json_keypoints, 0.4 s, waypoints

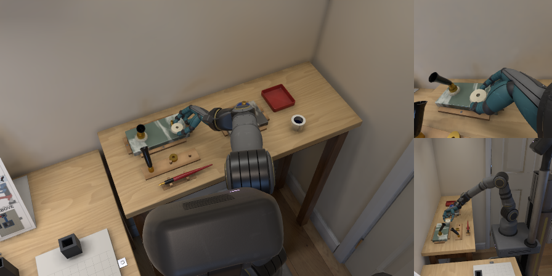R 498 25 62, 11 81 -58, 99 -13 0, 21, tips 13 16 105, 13 61 105, 5 37 57. Base. Camera -182 220 941, 55 -23 -80, -41 -91 -2
{"arm": {"points": [485.5, -71.9, 131.9, 478.4, 27.7, 62.2, 518.6, 22.2, 62.2], "thumb": [12.9, 15.9, 104.6], "index": [13.2, 61.3, 105.1], "middle": [5.3, 36.8, 57.2]}, "base": [0.0, 0.0, 0.000]}

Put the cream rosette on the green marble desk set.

{"arm": {"points": [521.9, -67.9, 129.4, 525.7, 31.2, 60.5, 550.9, 27.0, 60.7], "thumb": [12.9, 20.9, 103.6], "index": [13.0, 57.4, 104.6], "middle": [5.3, 36.8, 57.4]}, "base": [0.1, 0.0, 0.000]}
